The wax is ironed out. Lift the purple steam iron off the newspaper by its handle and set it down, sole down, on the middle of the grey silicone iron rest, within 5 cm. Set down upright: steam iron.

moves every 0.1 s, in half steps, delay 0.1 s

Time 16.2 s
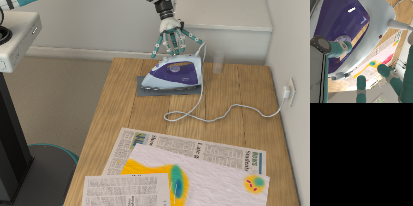C542 R524722594529574439493439421060t500462647i612464630m522530647r478531646l388463630e425633585

R492422507l499500499
R493422503502498498500
R494424501505498497500
R494438499l498500498
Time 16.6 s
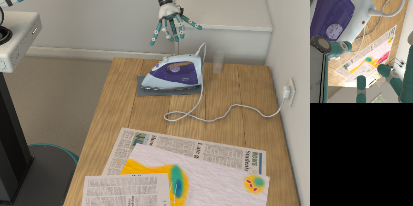C542 R523704596530575441493440420060t500462647i612464630m522530647r478531646l389464631e422621584

R496456499
R496478499
hold
Rl497499497
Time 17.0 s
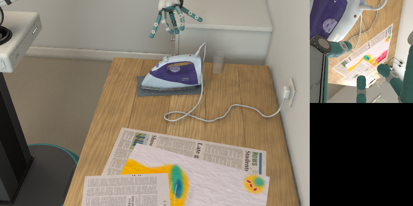C542 R523700596530575441493440420060t500462647i612464630m522530647r478531646l389464631e421618584

hold
hold
R498498498l498499498
hold
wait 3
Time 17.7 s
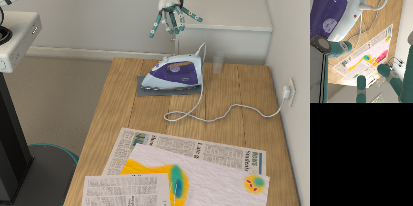C542 R523700596530575441493440420060t500462647i612464630m522530647r478531646l387463629e421618584

hold
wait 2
Rl501500500
hold
hold
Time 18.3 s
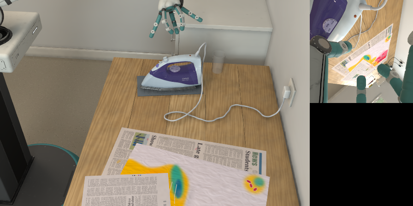C542 R523700596530575441493440420060t500462647i612464630m522530647r478531646l389464631e421618584

Rl497499497
Rl496499496
Rl496499496
Rl496499496
hold
Rl496499496
done
